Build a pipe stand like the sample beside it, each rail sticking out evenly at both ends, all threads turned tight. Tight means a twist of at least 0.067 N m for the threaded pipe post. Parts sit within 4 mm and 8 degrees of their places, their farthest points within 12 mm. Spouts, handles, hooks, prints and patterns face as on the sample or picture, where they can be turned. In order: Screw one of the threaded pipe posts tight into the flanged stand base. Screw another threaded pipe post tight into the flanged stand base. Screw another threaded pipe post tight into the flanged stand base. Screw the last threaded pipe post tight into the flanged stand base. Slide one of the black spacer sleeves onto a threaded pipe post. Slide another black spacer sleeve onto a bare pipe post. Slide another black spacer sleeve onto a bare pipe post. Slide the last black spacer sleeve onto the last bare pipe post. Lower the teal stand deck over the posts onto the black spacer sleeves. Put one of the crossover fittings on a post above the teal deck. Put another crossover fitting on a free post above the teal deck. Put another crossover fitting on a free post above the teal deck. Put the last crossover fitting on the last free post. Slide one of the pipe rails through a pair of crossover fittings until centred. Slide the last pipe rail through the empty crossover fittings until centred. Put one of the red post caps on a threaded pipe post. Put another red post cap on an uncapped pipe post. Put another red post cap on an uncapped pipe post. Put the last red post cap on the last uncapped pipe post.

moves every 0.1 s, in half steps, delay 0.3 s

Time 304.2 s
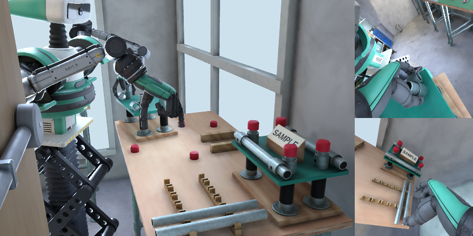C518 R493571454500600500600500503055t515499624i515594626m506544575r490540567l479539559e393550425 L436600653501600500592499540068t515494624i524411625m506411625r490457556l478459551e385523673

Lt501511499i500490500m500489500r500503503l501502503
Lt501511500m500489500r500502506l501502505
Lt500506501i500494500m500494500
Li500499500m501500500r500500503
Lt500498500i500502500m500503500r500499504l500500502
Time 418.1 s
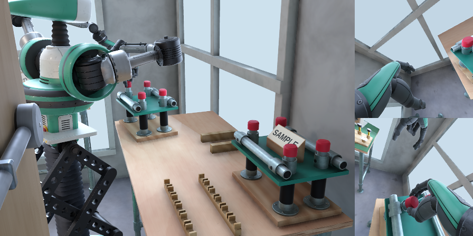C518 R439588654499599511521490597026t515525624i524566626m507567625r490543556l478542551e494538563 L417570704501600501416501446087t515504624i524402625m506402625r490459566l479461559e326500651

hold
hold
R500506498496500499500t508539482
R498506500492500499500
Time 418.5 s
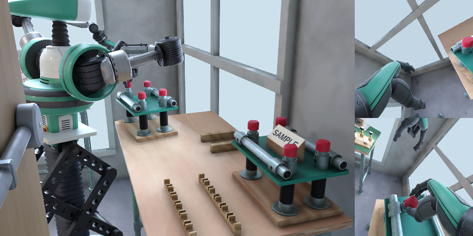C518 R439588654499599513520488597026t517525624i524566626m507567625r490543556l478542551e495538562 L417570704501600501416501446087t515504624i524402625m506402625r490459566l479461559e326501651

R498506500490502499500
R498506500490502499500
R498510500490502499500t506540482m498480491
R498514500
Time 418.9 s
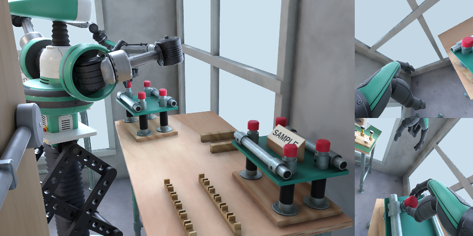C518 R439588654499599511519490598026t519525624i524566626m507566624r490543556l478542551e495538562 L417570704501600501416501446087t515504624i524402625m506402625r490459566l479461559e326500651

R500516500
R500518498t505540482m500482492
hold
R500518498
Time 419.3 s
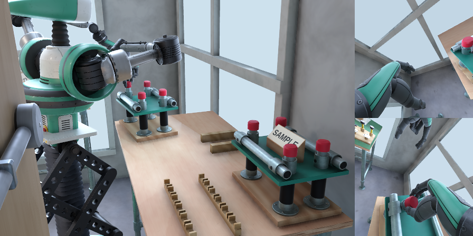C518 R439588654500600506519494598026t518525624i523566626m505566624r490543556l478542551e493537564 L417570704501600501416501446087t515504624i524402625m506402625r490459566l479461559e326500651

hold
R500518498t504540483i498477492
R500516498
R500510498
R500502500t502531490i496484495m500486495
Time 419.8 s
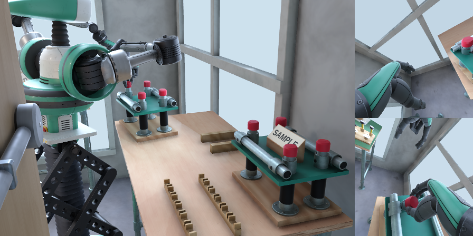C518 R439588654500600506520494598026t518525624i524566626m505566624r490543556l478542551e493538564 L417570704501600501416501446087t515504624i524402625m506402625r490459566l479461559e326500651

R498500500t500511498i498494499m500495499
R498500500t500499500i499500500m500501500
R498500498i500501500
R500496498t500499499i500502499m500502499
